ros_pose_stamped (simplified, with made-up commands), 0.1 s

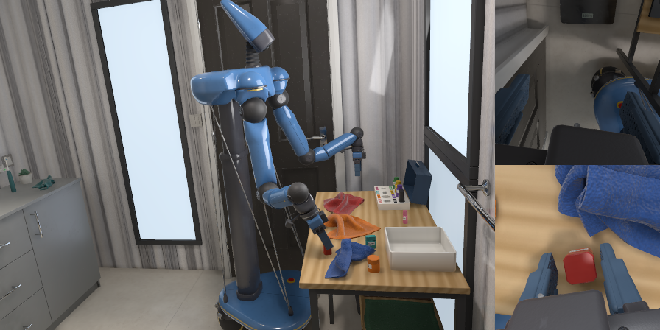R 406 -495 45, 39 15 -91, 36 -93 0, 45. L 458 449 36, 0 0 -100, 0 -100 0, 94. Base. Camera 625 -1838 712, -34 91 -25, 94 32 -11
right_pose: {position: {x: 0.4064, y: -0.4948, z: 0.0450}, orientation: {x: -0.960, y: -0.179, z: -0.210, w: 0.040}}
right_gripper: {position: 0.0450}
left_pose: {position: {x: 0.4581, y: 0.4489, z: 0.0361}, orientation: {x: -1.000, y: 0.000, z: 0.000, w: 0.000}}
left_gripper: {position: 0.0940}
base: {forward: 0.0000, left: 0.0000, turn_left: 0.000}

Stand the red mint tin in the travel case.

right_pose: {position: {x: 0.4056, y: -0.4948, z: 0.0457}, orientation: {x: -0.960, y: -0.179, z: -0.210, w: 0.039}}
right_gripper: {position: 0.0419}
left_pose: {position: {x: 0.4582, y: 0.4491, z: 0.0360}, orientation: {x: -1.000, y: 0.000, z: 0.000, w: 0.000}}
